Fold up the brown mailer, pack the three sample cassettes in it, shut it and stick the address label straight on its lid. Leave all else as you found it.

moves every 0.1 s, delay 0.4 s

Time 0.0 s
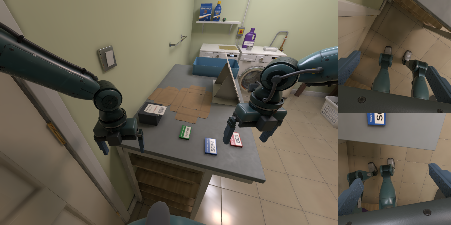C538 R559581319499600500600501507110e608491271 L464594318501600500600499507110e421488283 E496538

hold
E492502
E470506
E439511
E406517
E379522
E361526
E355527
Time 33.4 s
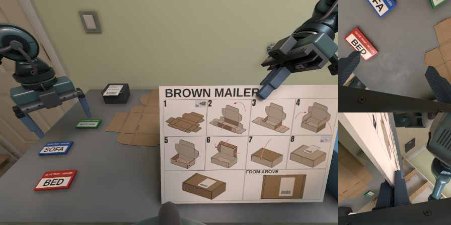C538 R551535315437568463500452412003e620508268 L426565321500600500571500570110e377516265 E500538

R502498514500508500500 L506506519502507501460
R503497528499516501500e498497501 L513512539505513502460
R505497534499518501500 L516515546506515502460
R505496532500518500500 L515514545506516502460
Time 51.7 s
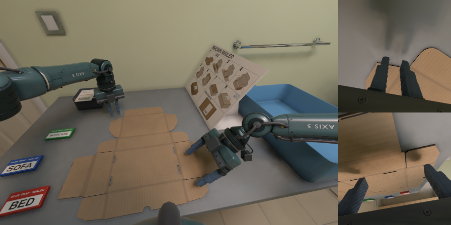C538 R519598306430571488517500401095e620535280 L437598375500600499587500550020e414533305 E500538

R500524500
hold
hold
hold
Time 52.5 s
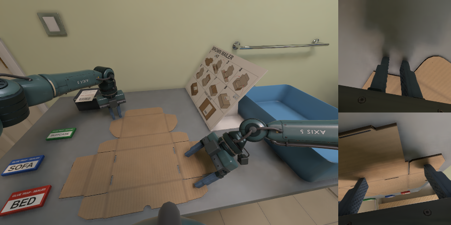C537 R518600307428568488516500401095e620538281 L437603376501600501586499551020e414535306 E500538

L502500494
L501500499
hold
hold
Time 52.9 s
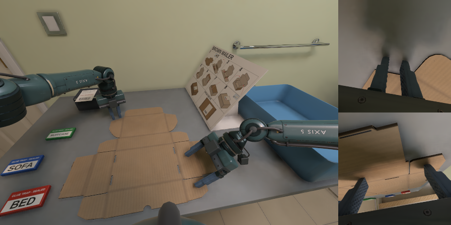C537 R518600307427568488516500401095e620538280 L437602373500600500586500551020e411534304 E500538

L501499500499499501500
L502498499498499501500
L502496499497500502500
L502495500497500503500
L502494500496500505500
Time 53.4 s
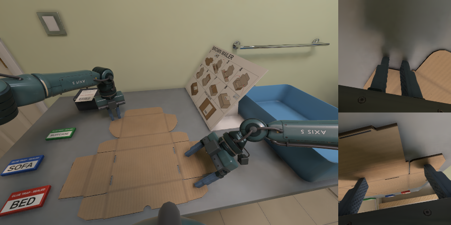C537 R518600307427568488516500401095e620538280 L437602372500600501586500551020e410533304 E500538

L502495499496501505500
L502496499496502505500
L503496499496504505500
L503496499496506505500
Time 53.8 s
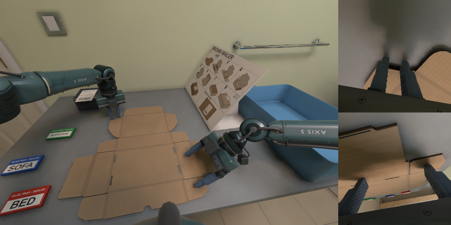C537 R518600307427568488516500401095e620538280 L437600372496600498586505551020e413532305 E500538

L503496499496509504500
L503496500497510503500
L503497500498509502500
L503499500
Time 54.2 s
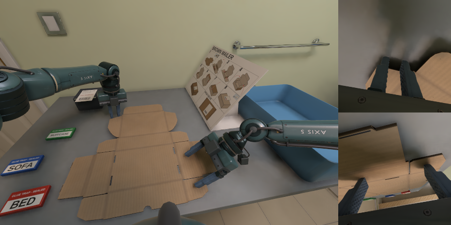C537 R518600307427568488516500401095e620537280 L437598372487599495587514547020e418531307 E500538

L503501500498502500500
hold
hold
L503492498496503496500
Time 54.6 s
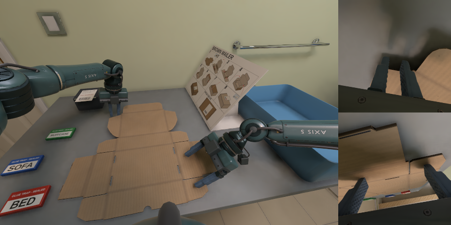C537 R518600307427568488516500401095e620537280 L437596372482598495591519536020e419530307 E500538

L502482495493504493500
L503476491492505489500
L504473488492506487500
L506472485492505486500
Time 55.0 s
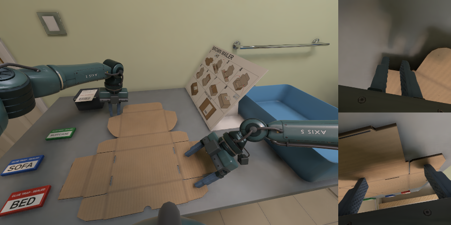C537 R518600307427568488516500401095e620537280 L437596372482598494592519535020e419530307 E500538

L508473482493505486500
L509473477496506485500e474488485
L510471473501507484500
L511473470505506486500
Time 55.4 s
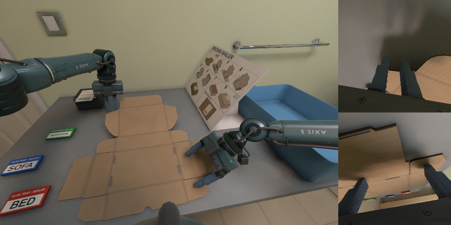C537 R518600307427568488516500401095e620537280 L437584368498599485596506527020e415526305 E500538

L509476469508505489500
L508479467509504491500
L508482465509503493500
L508487465508502494500
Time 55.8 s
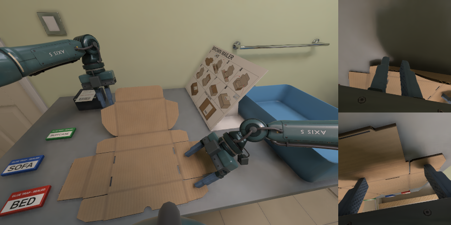C537 R518600307427568488516500401095e620538280 L440571357518597484597485518020e400522296 E500538

L508490466507501494500e475502468
Re493500508 L505495479504501496500
hold
L501502502
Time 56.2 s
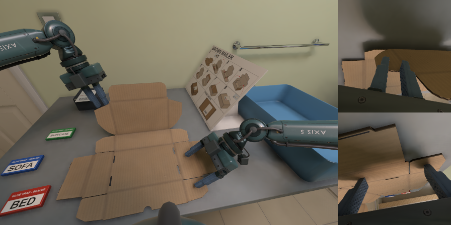C537 R518600307427568488516500401095e620538280 L443562342529596498595471510020e384522281 E500538

hold
hold
hold
L501502503
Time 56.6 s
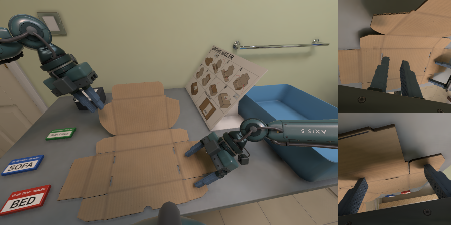C537 R518600307427568488516500401095e620537281 L445559334534594503594466507020e380522275 E500538

L501502504
L500502504
hold
hold
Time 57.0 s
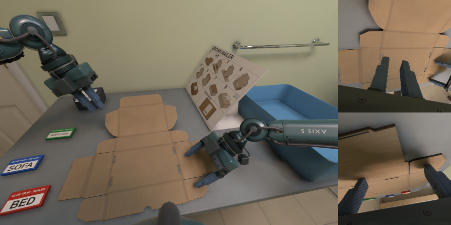C537 R518600307427568488516500401095e620537281 L445560334534594503594466507020e381522276 E500538

R503523497 L495507505493492497538
R503522497 L490512507485483495500
L488514508482480495500
L489514508483481495500
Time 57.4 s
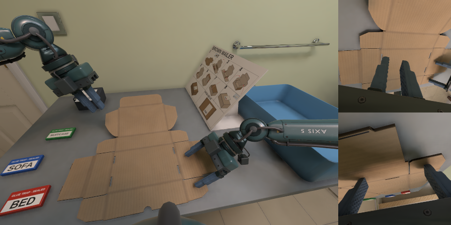C537 R518600307427568488516500401095e620537281 L445560335534594503594466507020e381522276 E500538

L489513508483481495500
L488513508483481495500
L489514508483481495500
L489513509483481495500e502505504
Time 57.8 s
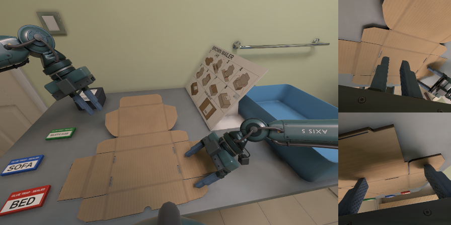C537 R519600307428568488516500401095e620536280 L440565337542590491584465541020e381525278 E500538

L489513509483481495500e502505504
L490514509483481495500e502507504
L492515510483481495500
L493515510483481495500
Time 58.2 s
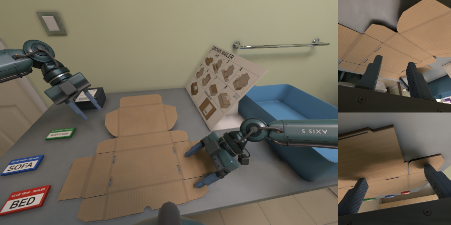C537 R519600307428568488516500401095e620536280 L435570340553583482565474571051e382528280 E500538

L494515510483481495500
L495516511483481495500
L496517512484482495500
L497518513483481495500
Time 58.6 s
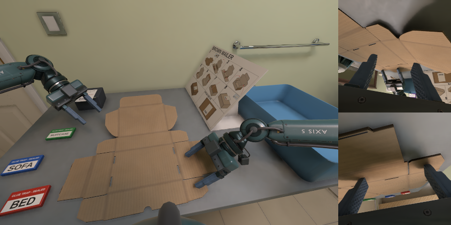C537 R519600307428568488516500401095e620536280 L431576344566572479539492592058e383532282 E500538

L498519513483481496500
L498520513483481496500
L499520513483481495500
L499518512484482495500
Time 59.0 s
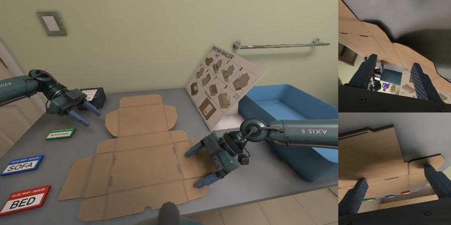C537 R519600307428568488516500401095e620536280 L428583348577561482511515598058e385537285 E500538

L499511508491489497500
hold
hold
hold
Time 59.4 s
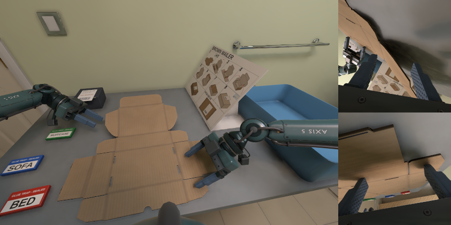C537 R519600307428568488516500401095e620536280 L428591353585551490486540591058e387544287 E500538

hold
hold
hold
L501501501
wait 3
L512502504499500500500
L524502506499500501500e505496507
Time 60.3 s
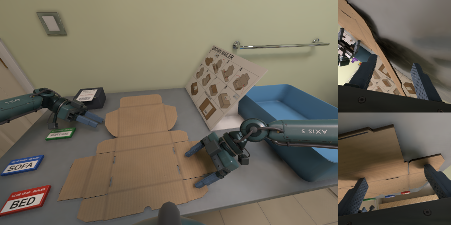C537 R519600307428568488516500401095e620536280 L428592354586550492484542589058e387544287 E500538

L529502506e505496506
L526499505e504495505
L517492500502500501500e496492496
L508482495505500502500
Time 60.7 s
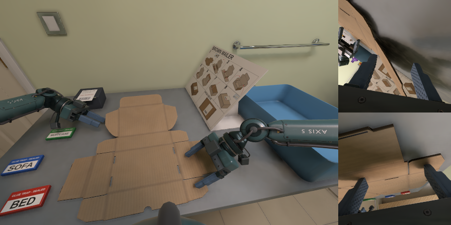C537 R519600307428568488516500401095e620536280 L433592355586550492484542589058e388544288 E500538

R502521498 L503476490506501504500
L504474486507502506500
L505475483508502508500
L505477480508503510500
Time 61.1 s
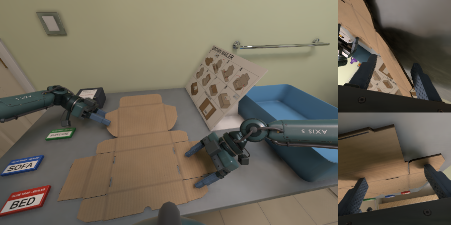C537 R519600307428568488516500401095e620536280 L441588354585552494483539591058e386540286 E500538

L506480478507503512500
L507482476507503514500
L507485474506503515500
L507489474505502515500e495484484
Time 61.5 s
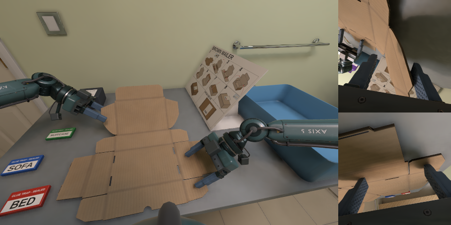C537 R519600307428568488516500401095e620536280 L442576346578563498482525595058e379532276 E500538

L506492475504502516500
L506493477504502515500
L504497486502501509500
L502500496500501503500
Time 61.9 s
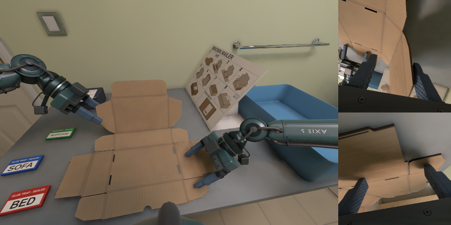C537 R519600307428568488516500401095e620536280 L445569334562579504481511598058e375525267 E500538

hold
hold
L500502504502501500460
L499503506505501500460
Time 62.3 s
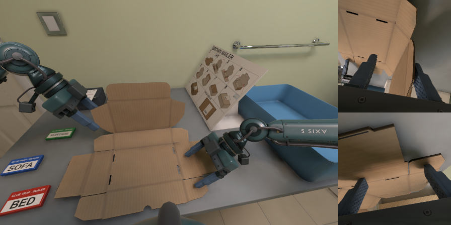C537 R519600307428568488516500401095e620536280 L447567327549587506481503598058e374522265 E500538

L498504507505500500460
L498504507505500500460
L498504507506501499461
L498503507506501500500
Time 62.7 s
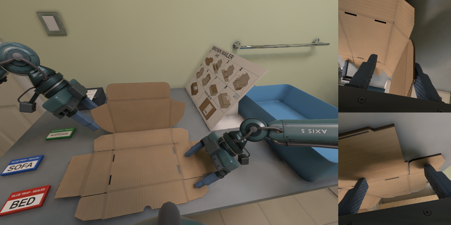C537 R519600307428568488516500401095e620536280 L446567329549587509482500598048e374523264 E500538

L499502505503500500500
L501501500
L504496486
L507491472
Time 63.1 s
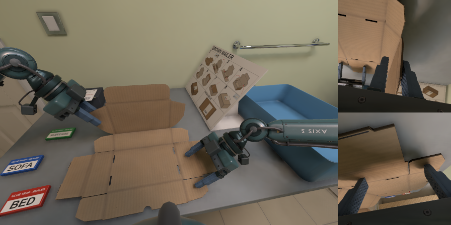C537 R519600307428568488516500401095e620536280 L445568331549585517482491598012e373524262 E500538

L508496464
L509505463
L509514466
L508521471
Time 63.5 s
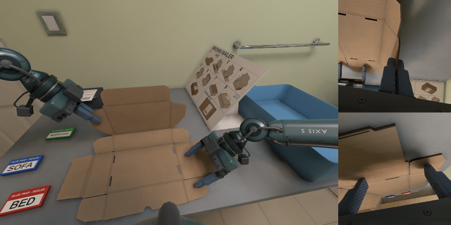C537 R519600307428568488516500401095e620536280 L446565326549585520481488597002e371526258 E500538

L507522480
L505519490
L503506503495501501500
L501495513493501501500
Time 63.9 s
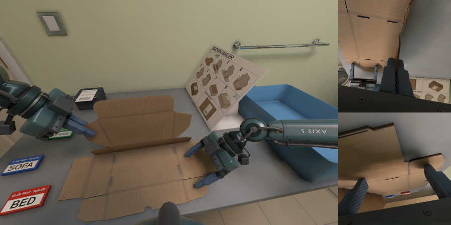C537 R519600307428568488516500401095e620536281 L448568312550584521481487597002e368532249 E500538

L500491523491500500500e509479526
L498491530489500500500e512476531
L497496533487500499500e514478533
L497501535485500499500e517485538
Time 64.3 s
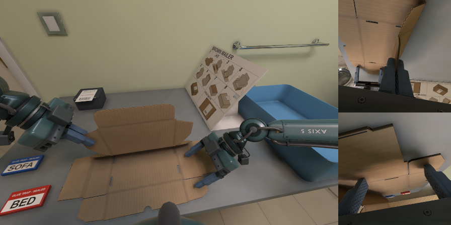C537 R519600307428568488516500401095e620536281 L448569312551584517482491598002e368532250 E500538

L497504535485500499500e519488538
L497506532487500499500e520491535
L499505521492499500500
hold
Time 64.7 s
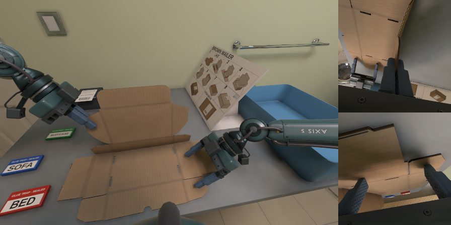C537 R519600307428568488516500401095e620536281 L446565325554584501482510598002e374523263 E500538

L502503504
hold
L501501502500500500500
hold
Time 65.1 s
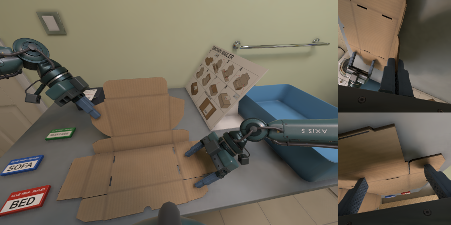C537 R519600307428568488516500401095e620536280 L444566333555583490482524596002e379521273 E500538

hold
hold
L501501502499500500522
hold
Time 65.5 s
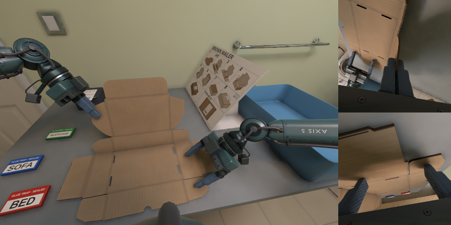C537 R519600307428568488516500401095e620536280 L444565333555583490482523596002e379521273 E500538

L500502502500500500500
hold
hold
hold
L500500502
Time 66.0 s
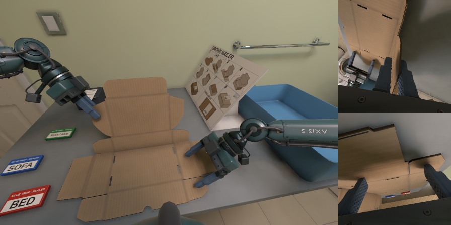C537 R519600307428568488516500401095e620536280 L444565333555583490482524595021e379521273 E500538

L495493503500500501500
R502520498 L488483505
R502504497 L486478507500501500500
R501483497500499496500 L488478510501501499500
R499467501502495496500 L500481519502501496500
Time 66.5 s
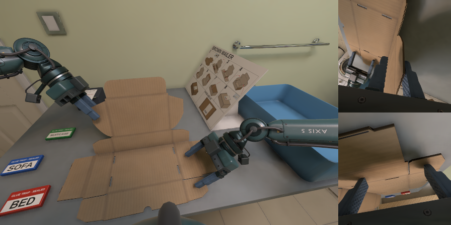C537 R519600307428568488516500401095e620536280 L443564333555583490482523596024e379520272 E500538

R502465504506490495500 L513486530504503493500
R505478509509483493500 L521496538506503491500
R507490512511477490500e484484516 L524504539506503490500e520503527
R508495513513474489500e479484519 L523514537506503491500
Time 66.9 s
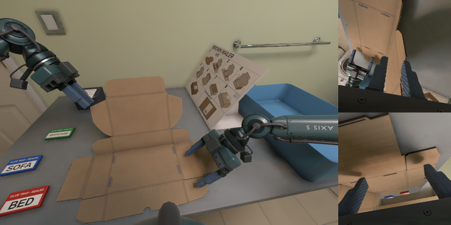C538 R519592306431571486520500402095e620532279 L439554338557582491484522596024e381518274 E500538

R509497514513474489500e480486517 L521524534506502492500
R509496515513473489500e480488516 L521530533506502491500
R509496516512473489500e480488515 L520532533505502491500
R509496516512474489500e482488512 L520532532505502492500
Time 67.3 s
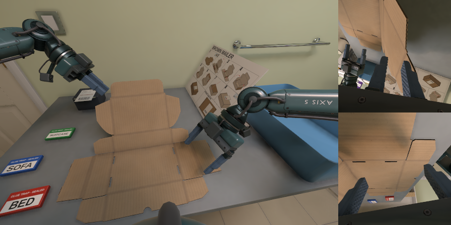C538 R521586310447582480550511414095e614525285 L449555354567574494492516598024e390520286 E500538

R509496516513474489500e482487510 L520532531506502492500
R508496515512476490500 L518530529505502493500
R507496514511479491500 L516526527504502494500
R507496515511479491500 L514521522504502495500
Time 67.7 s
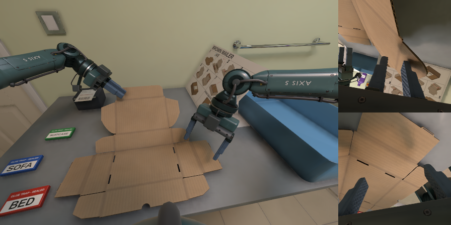C538 R525584317471593480582514445095e606520291 L458568369576565496497509600024e400530297 E500538

R507495516511477490500 L508512511
R506495515510479491500 L502505503501500499500
R503497508506488495500
hold
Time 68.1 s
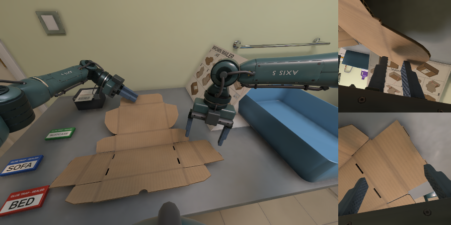C538 R529582324491599491598507480095e599515294 L465579380582557498501502600024e418542307 E500538

L500500500
R500500500500500500500
hold
hold
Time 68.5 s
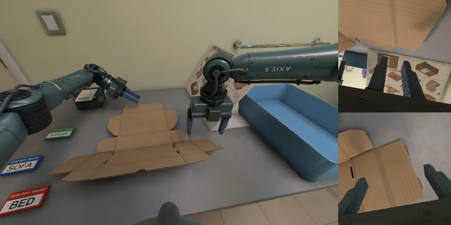C538 R530580328500600500600500500095e597513295 L466580381583556498502501600024e420543307 E500538

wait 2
L500500499
R500501500
L499499499
hold
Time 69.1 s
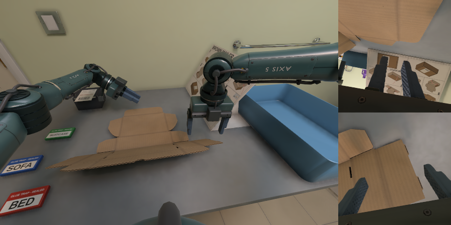C538 R530580328500600500600500500095e597513295 L466580381583556498501501600024e420543307 E500538

L500500500
hold
hold
B499501501
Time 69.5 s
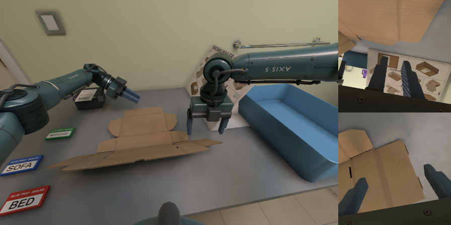C538 R530581328500600500600500500095e597513295 L466580381583556498501501600024e419542307 E500538

B497502503
B495503505
B495504505
B494505506
B493505507
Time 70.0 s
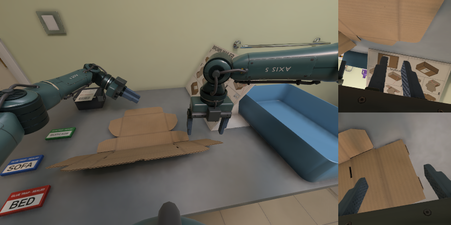C538 R530581328500600500600500500095e597513295 L466580381583556498501501600024e419542307 E500538

B492506508
B492506508
B492506508
B493506508
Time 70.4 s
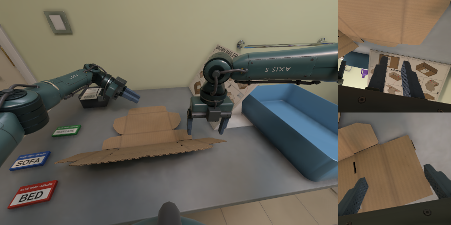C538 R530581328500600500600500500095e597513295 L466580381583556498501501600024e419542307 E500538

B493506507
B493505507
B493505506
B495504506
